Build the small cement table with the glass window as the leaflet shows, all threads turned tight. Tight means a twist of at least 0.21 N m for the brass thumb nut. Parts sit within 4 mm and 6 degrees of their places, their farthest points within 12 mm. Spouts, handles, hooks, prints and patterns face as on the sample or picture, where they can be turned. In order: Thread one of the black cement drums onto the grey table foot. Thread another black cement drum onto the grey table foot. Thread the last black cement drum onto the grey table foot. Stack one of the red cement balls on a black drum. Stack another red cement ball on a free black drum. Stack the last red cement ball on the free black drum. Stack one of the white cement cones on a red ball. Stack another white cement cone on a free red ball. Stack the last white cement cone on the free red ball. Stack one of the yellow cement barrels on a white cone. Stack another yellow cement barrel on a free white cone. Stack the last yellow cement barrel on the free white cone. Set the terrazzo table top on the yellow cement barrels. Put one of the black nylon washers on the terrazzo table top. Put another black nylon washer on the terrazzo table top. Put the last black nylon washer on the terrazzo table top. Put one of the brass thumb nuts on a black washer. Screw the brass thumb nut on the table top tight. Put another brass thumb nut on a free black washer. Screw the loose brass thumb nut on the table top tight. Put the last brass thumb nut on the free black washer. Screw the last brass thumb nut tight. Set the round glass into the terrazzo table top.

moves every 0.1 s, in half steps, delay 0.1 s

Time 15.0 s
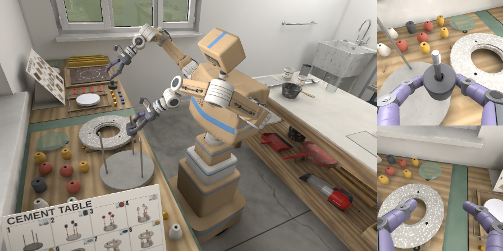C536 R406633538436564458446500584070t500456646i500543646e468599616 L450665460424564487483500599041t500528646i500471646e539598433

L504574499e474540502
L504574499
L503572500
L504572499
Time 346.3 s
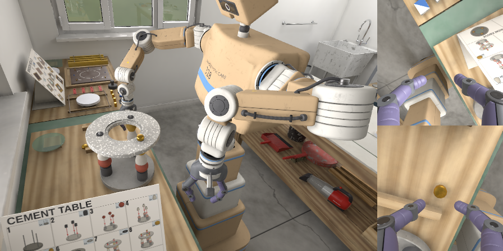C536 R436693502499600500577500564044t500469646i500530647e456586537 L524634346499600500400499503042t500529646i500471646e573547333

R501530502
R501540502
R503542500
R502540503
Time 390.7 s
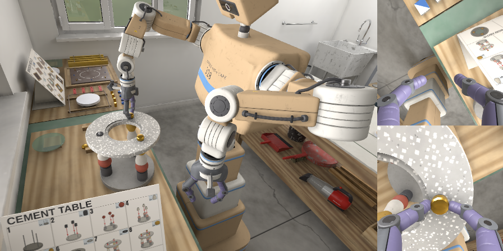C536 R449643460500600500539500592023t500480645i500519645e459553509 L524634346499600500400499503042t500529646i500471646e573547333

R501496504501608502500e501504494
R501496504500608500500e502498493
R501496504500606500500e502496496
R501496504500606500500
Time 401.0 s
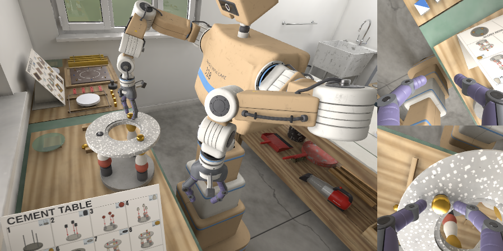C536 R449643460500600501565501424042t500471646i500529646e460550508 L524634346499600500400499503042t500529646i500471646e573547333

hold
R502488506500502500500t500499500
R501476512500504500500
R498462531499508498500
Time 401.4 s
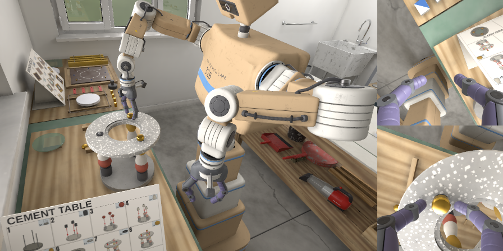C536 R449642460500600501564501423043t500470646i500529646e460549509 L524634346499600500400499503042t500529646i500471646e573547333

R495456554500512497500
R487462577502516499500
R479470593502518499500e497478577
R476484602500516500500e499486586
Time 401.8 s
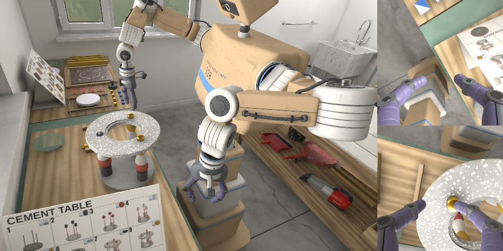C536 R447634472500600501557501418043t500470646i500530646e459544524 L524634346499600500400499503042t500529646i500471646e573547333

R478494601498514501500
R482498603500514503500
R489500606501516502500
R500500607501518502500
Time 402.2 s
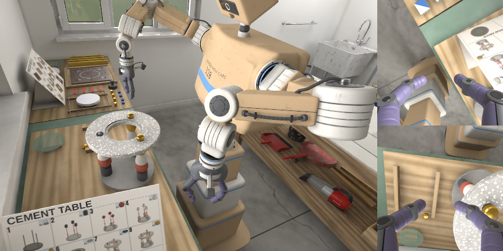C536 R442633496499600500546500411043t500470646i500530646e460545544 L524634346499600500400499503042t500529646i500471646e573547333

R509500603500518500500
R516498592500516500500
R520498577502512499500e527506560
R517496557
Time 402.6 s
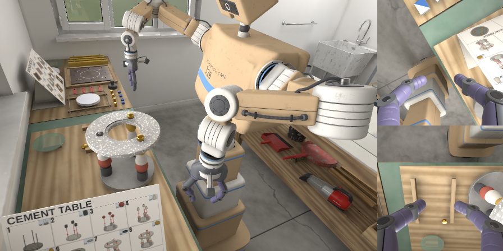C536 R444633514499600499536500407043t500470646i500530646e466547562 L524634346499600500400499503042t500529646i500471646e573547333

R512496533502504499500
R506496515
R504496505
hold
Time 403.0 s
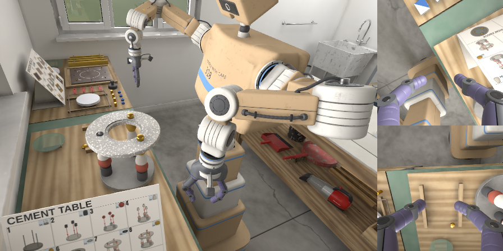C536 R446633520500600500534500406043t500470646i500530646e468548566 L524634346499600500400499503042t500529646i500471646e573547333

R503498500
hold
B499498505
B496494513
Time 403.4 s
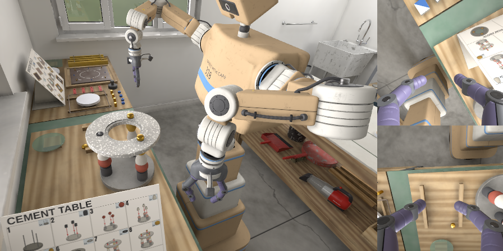C536 R445633519500600500535500406043t500470646i500530646e468548566 L525634346500600500400500502042t500529646i500471646e574547333

B494490522
B492486531
B489483541
B487479550
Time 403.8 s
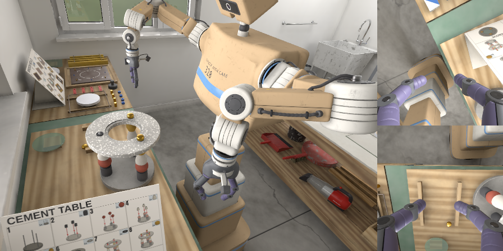C536 R442633516500600500542500409043t500470646i500530646e461548564 L536634350499600500400499493042t500529646i500471646e586547341

B485475557
B483471564
B482469570
B481467575
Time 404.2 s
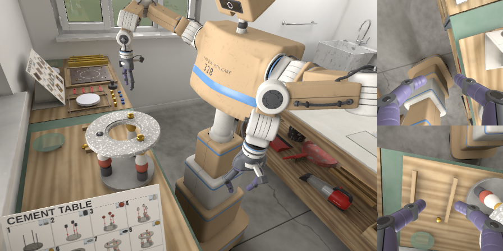C536 R436633507500600500558500419043t500470646i500530646e445548557 L559634361499600500403499475042t500529646i500471646e610547362

B481465577
B480463582
B480463583
B479463583
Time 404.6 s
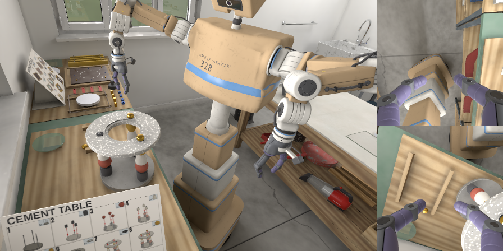C536 R431633494500600500576500435043t500470646i500530646e428548544 L584634381499600500412499453042t500529646i500471646e634547393

B479463582
B479463582
B481465578
B481466575
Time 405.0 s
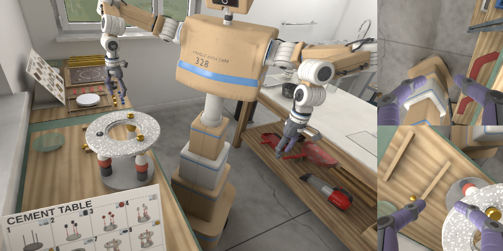C536 R429633480500600500589500455043t500470646i500530646e414548528 L604634407499600500425499433042t500529646i500471646e650547430

B482468571
B484472565
B486475557
B487478549
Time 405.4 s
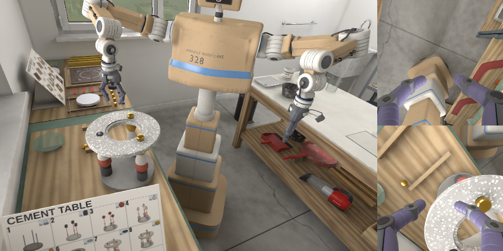C536 R429633469500600500596500472043t500470646i500530646e406548513 L616634430499600499439499420042t500529646i500471646e656547462

B488481542
B491486533
B494489524
B496494514
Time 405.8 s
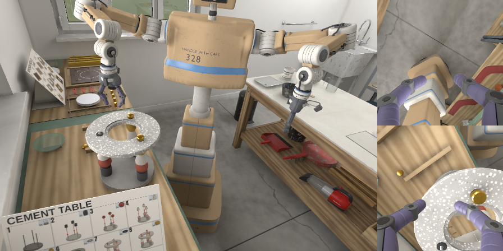C536 R430633462500600500599500483043t500470646i500530646e402548505 L620634445500600499448499414042t500529646i500471646e657547480

hold
hold
hold
hold
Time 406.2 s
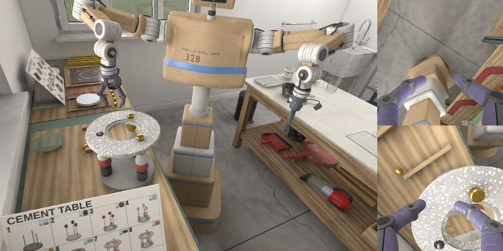C536 R431633462500600500599500483043t500470646i500530646e402548504 L621634445500600500449499414042t500529646i500471646e657547481

hold
R498496491500502500500
R495492474500506500500
R489488448498516501500
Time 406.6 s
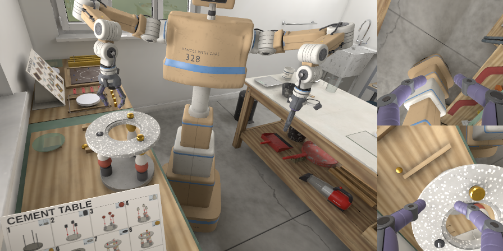C536 R430633459500600500598500482043t500470646i500530646e403547502 L620634445500600500449499414042t500529646i500471646e657547481

R480488430497524500500
R468492427496532501500
R456498438496536501500
R447504452497538502500
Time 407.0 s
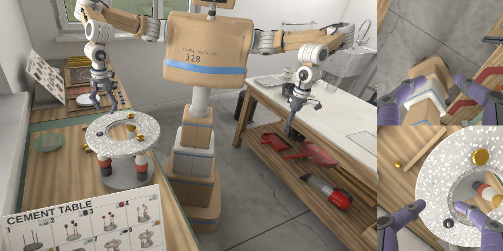C536 R424632444500600499592500461043t500470646i500530646e408547495 L621634445500600500449499414042t500529646i500471646e657547481

R441510464495540504500
R436516478495540504500
R435522486497540502500
R433528497497538502500
